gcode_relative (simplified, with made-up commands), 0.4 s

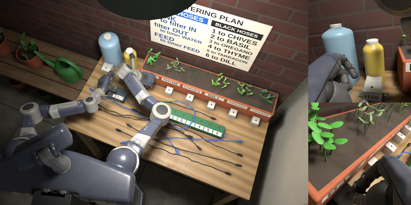R 643 -238 935, 24 5 -97, 6 -100 -3, 0, tips 16 40 124, 24 48 125, 6 54 124, -10 41 61, -21 40 54. L 598 -63 972, 47 -48 -74, -88 -21 -42, 26, tips 16 -18 107, 17 -75 108, 6 -44 74, -10 -40 66, -21 -39 59. Base. Camera -160 -375 2372, 42 6 -91, 10 -100 -2

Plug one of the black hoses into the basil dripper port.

T1 G91 G1 X7.8 Y-0.4 Z-1.8
T2 G91 G1 X0.0 Y0.0 Z0.0 A0.0 B0.0 C0.0 S26.3
